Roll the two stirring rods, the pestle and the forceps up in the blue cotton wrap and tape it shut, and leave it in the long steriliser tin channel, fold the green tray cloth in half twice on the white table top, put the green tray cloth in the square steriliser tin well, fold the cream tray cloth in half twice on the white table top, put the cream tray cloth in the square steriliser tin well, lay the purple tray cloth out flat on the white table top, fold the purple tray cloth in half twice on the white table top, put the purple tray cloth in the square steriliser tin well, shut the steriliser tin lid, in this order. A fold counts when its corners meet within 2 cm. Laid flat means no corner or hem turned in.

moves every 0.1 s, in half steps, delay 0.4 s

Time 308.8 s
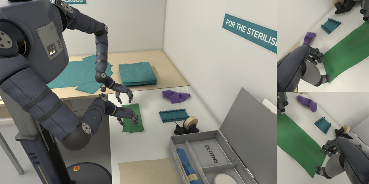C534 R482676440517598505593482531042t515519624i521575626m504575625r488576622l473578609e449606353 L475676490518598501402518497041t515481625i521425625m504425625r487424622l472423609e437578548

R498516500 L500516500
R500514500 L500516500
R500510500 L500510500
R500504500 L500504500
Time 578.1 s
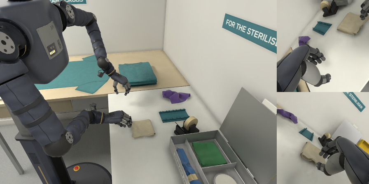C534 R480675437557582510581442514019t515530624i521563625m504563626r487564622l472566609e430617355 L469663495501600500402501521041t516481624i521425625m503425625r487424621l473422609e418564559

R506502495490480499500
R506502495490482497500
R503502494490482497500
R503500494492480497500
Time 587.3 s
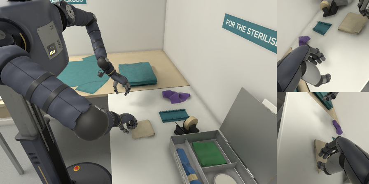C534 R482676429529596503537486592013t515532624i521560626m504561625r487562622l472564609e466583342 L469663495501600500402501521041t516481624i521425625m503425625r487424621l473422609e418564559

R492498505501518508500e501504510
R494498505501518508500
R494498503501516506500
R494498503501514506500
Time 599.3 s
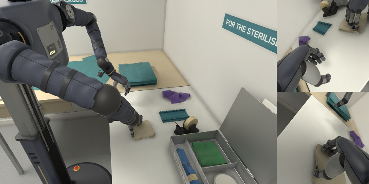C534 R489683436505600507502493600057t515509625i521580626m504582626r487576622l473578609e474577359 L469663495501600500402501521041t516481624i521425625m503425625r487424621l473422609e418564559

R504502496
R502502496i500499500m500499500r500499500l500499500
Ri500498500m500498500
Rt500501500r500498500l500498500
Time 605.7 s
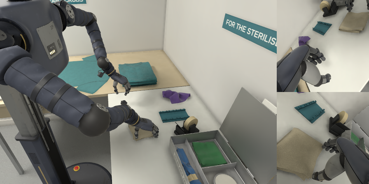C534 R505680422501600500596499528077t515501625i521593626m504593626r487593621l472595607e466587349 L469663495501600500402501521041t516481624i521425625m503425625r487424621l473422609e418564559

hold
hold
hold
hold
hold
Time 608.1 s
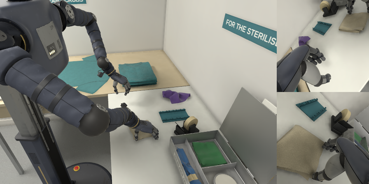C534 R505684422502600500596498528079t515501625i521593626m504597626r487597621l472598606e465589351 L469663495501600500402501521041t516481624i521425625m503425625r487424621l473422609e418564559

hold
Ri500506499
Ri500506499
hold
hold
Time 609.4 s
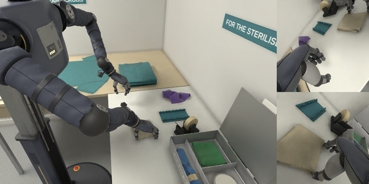C534 R505682422502600500596498528079t515504625i520597627m504599626r487592621l473593607e466588350 L469663495501600500402501521041t516481624i521425625m503425625r487424621l473422609e418564559

R449492509t500502500i500489500m500494500r500498500l500496500
R449494509498498502500i500496500m500495500l500497500
R451492509i500495500
R450492507500498500500t500503499i500498499m500497499e496506498
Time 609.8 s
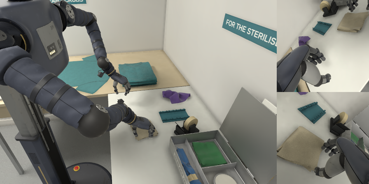C534 R500678423502600500596498528054t515516625i521586626m504584626r487578621l473582609e466586348 L469663495501600500402501521041t516481624i521425625m503425625r487424621l473422609e418564559

R452494507t500499500i500499500m500499500e498504500
R463494508500498500500t499500500i500499500e496506500
R472496505t500499500
R486498501
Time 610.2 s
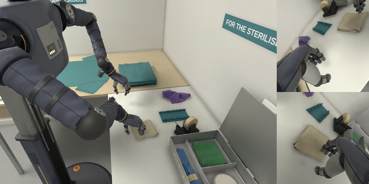C534 R489676425501600500596500529044t515518625i521578626m504576626r487576621l473578609e464588347 L469663495501600500402501521041t516481624i521425625m503425625r487424621l473422609e418564559

hold
Rm500500499
hold
R502500502
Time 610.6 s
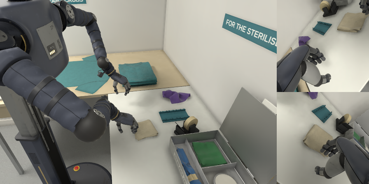C534 R481675426501600500595499530042t515518624i521576626m504575626r487576621l473578609e463590347 L469663495501600500402501521041t516481624i521425625m503425625r487424621l473422609e418564559

R511502509500498502500
R522502518498498504500
R531504523498498504500
R535504525498496502500
R535506523500496502500
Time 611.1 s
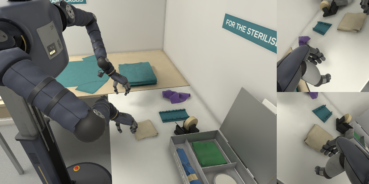C534 R480675426501600500595499530042t515518624i521575626m504575625r487576621l473578609e463590347 L469663495501600500402501521041t516481624i521425625m503425625r487424621l473422609e418564559

R530508521500498502500e511492527
R524514516
R517518510
R511520505
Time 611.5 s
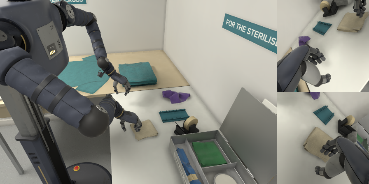C534 R486676431498600499595502532042t515518624i521575626m504575625r487576621l473578609e465589352 L469663495501600500402501521041t516481624i521425625m503425625r487424621l473422609e418564559

R504520502
R500518500500498500500
R500514500
R500508500
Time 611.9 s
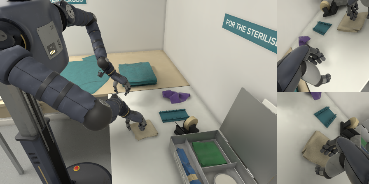C534 R492679435497600498594503533042t515518624i521575626m504575625r487576621l473578609e466589357 L469663495501600500402501521041t516481624i521425625m503425625r487424621l473422609e418564559

hold
hold
R488500497500504500500
R475500493500506500500
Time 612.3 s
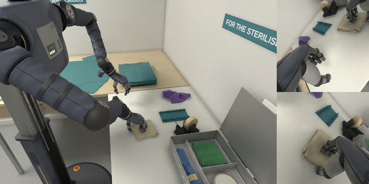C534 R492683435497600498594504534042t515518624i521575626m504575625r487576621l473578609e465591358 L469663495501600500402501521041t516481624i521425625m503425625r487424621l473422609e418564559

R469500491500506500500
R469500491500506500500e493506493
R469500491500508500500e495506492
R469500491500508500500e491510493
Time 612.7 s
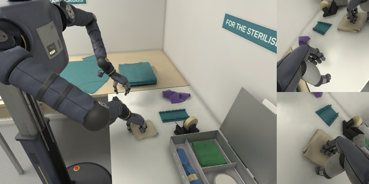C534 R492683435497600498594504533042t515518624i521575626m504575625r487576621l473578609e464591358 L469663495501600500402501521041t516481624i521425625m503425625r487424621l473422609e418564559

R467502491500506500500e489510491
R467500493500506500500
R467500491500506500500
R467500493500506500500
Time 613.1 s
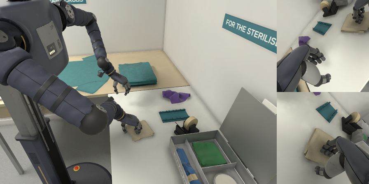C534 R485683433497600499596503528042t515518624i521575626m504575625r487576621l473578609e463593356 L469663495501600500402501521041t516481624i521425625m503425625r487424621l473422609e418564559

R467502493
R467500495500504500500e481518492
R467500493500506500500e473524489
R467500493e475522491
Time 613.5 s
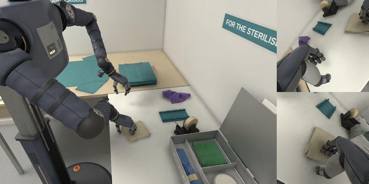C534 R477683431497600499597503523042t515518624i521575626m504575625r487576621l473578609e460596354 L469663495501600500402501521041t516481624i521425625m503425625r487424621l473422609e418564559

R467502493500504500500
R467500495
R467500495
R467500493498502502500
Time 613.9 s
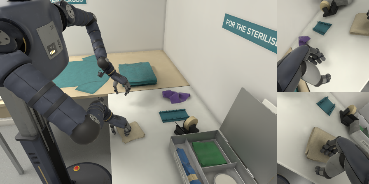C534 R470683430497600499598503519042t515518624i521575626m504575625r487576621l473578609e456600352 L469663495500600500402501521041t516481624i521425625m503425625r487424621l473422609e418564559

R467500493
R467500493500500500500e492506497
R469502493e494504499
R475500495
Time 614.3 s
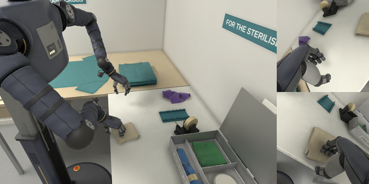C534 R463683429497600500598503518042t515518624i521575626m504575625r487576621l473578609e452603351 L469663495501600500402501521041t516481624i521425625m503425625r487424621l473422609e418564559

R486500497
hold
hold
hold
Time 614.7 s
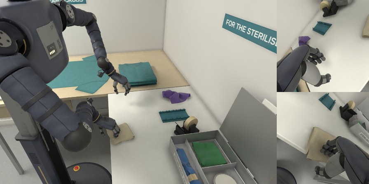C534 R456683427497600499598503517042t515518624i521575626m504575625r487576621l473578609e450604350 L469663495501600500402501521041t516481624i521425625m503425625r487424621l473422609e418564559

R500502500
R498504500
R498502500500502500500
hold
R498502500500502500500
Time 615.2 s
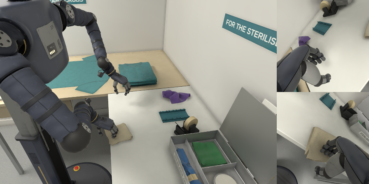C534 R454683427497600499598503517042t515518624i521575626m504575625r487576621l473578609e449605350 L469663495501600500402501521041t516481624i521425625m503425625r487424621l473422609e418564559

R498502500500504500500
Rm500500501
R498502500500502502500i500500499
R498502500500502502500
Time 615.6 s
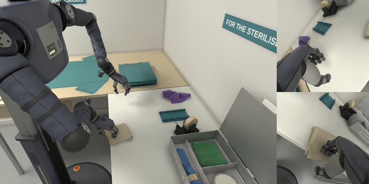C534 R454684427497600499599503516042t515518624i521575626m504575625r487576621l473578609e449605350 L469663495501600500402501521041t516481624i521425625m503425625r487424621l473422609e418564559

R498502498500504500500
hold
R498502500500502502500
R498502500500502502500i500500501
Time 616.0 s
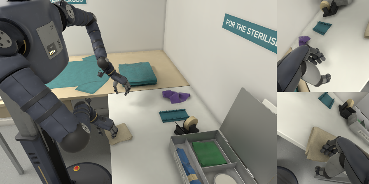C534 R454684427497600499599503514042t515518624i521575625m504575625r487576621l473578609e448606350 L469663495501600500402501521041t516481624i521425625m503425625r487424621l473422609e418564559

R498502500500504500500
hold
R498502500500502502500
R498502500500504502500
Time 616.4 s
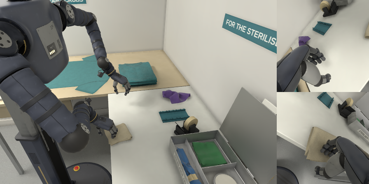C534 R454684427497600499599503512042t515518624i521575625m504575625r487576621l473578609e448606351 L469663495501600500402501521041t516481624i521425625m503425625r487424621l473422609e418564559

Rm499500500
R498502498500502500500
R498502498500502500500
R498502498500504502500
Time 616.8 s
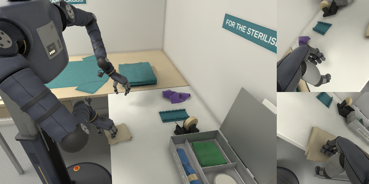C534 R453683428497600499599503510042t515518624i521575626m504575626r487576621l473578609e447607351 L469663495501600500402501521041t516481624i521425625m503425625r487424621l473422609e418564559

hold
R498502500500502500500
R498502500500502500500m501500500
R498502500500504502500
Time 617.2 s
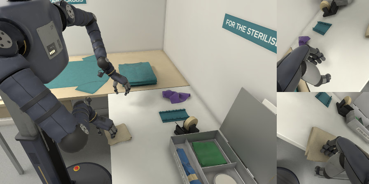C534 R453683428497600500600503508042t515518624i521575626m503576625r487576621l473578609e446607351 L469663495501600500402501521041t516481624i521425625m503425625r487424621l473422609e418564559

hold
R498502500500502500500
R498502500500502500500
R498502500500504500500i500500499
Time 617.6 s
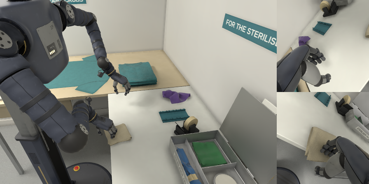C534 R453684428497600500600503506042t515518624i521575626m504576625r487576621l473578609e446608352 L469663495501600500402501521041t516481624i521425625m503425625r487424621l473422609e418564559

hold
R498502498500502502500m500499500
R498502500500502502500
R498502500500504500500i500500501
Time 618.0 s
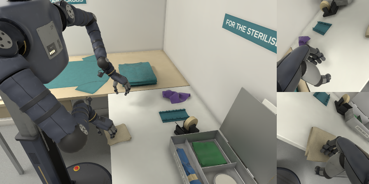C534 R453684428497600500600503504042t515518624i521575626m504576625r487576621l473578609e446608352 L469663495501600500402501521041t516481624i521425625m503425625r487424621l473422609e418564559

hold
R498500500500502502500
R500500500500502502500
R500502498500504500500m499500500
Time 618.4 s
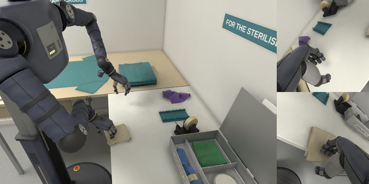C534 R453684428497600500600503502042t515518624i521575625m504575625r487576621l473578609e445608352 L469663495501600500402501521041t516481624i521425625m503425625r487424621l473422609e418564559

hold
R498502500500502500500
R498502500500502500500
hold
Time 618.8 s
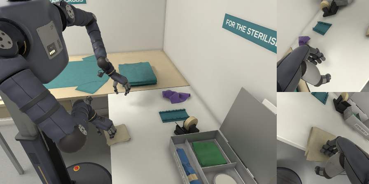C534 R452683428497600500600503500042t515518624i521575626m504575625r487576621l473578609e445609352 L469663495501600500402501521041t516481624i521425625m503425625r487424621l473422609e418564559

hold
R498502498i500501500
R496502498m501500500
R496502498
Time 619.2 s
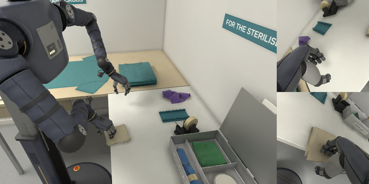C534 R452684428497600500600503498042t515518624i521575626m503575625r487576621l473578609e444609353 L469663495501600500402501521041t516481624i521425625m503425625r487424621l473422609e418564559

hold
hold
R498494498t500496500i500504500m500503501r500504500l500504500e508496501
R498486498500498498500m500504501
R502490500501494492500m500504500
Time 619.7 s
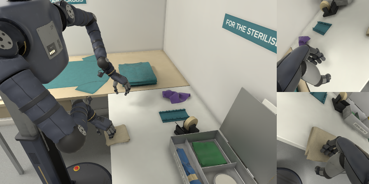C534 R452684428497600500600503498043t515518624i521576625m504576625r487576621l473578609e444609353 L469663495501600500402501521041t516481624i521425625m503425625r487424621l473422609e418564559

R504500498501492486500i500501500m500502499
R502506498503490486500m500500499
R500506498503490486500
R502506498502490484500e487506493
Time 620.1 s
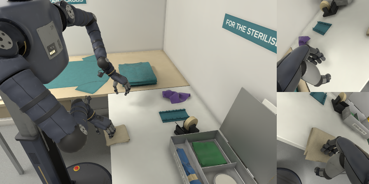C534 R451682428499600500600501499049t515515624i521579625m504579626r487579621l473581609e445609353 L469663495501600500402501521041t516481624i521425625m503425625r487424621l473422609e418564559

R502506498502490484500e479510488
R500506498501490486500
R500506498501490486500
R502506498503490486500
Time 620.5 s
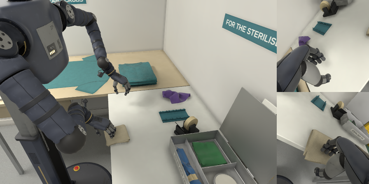C534 R452683427510599502599490507050t515514624i521580625m504579625r487580621l473582609e444609352 L469663495501600500402501521041t516481624i521425625m503425625r487424621l473422609e418564559

R504508496503490486500
R502508496502490484500
R502506498502490484500
R500506498502492484500
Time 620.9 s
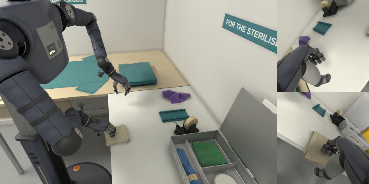C534 R453684427521598504597479514050t515514624i521580625m504579625r487580621l473582609e441611351 L469663495501600500402501521041t516481624i521425625m503425625r487424621l473422609e418564559

R498506498504496483500
R498506498504498483500e478514500
R498506500504498483500e468516497
R498506498504500483500
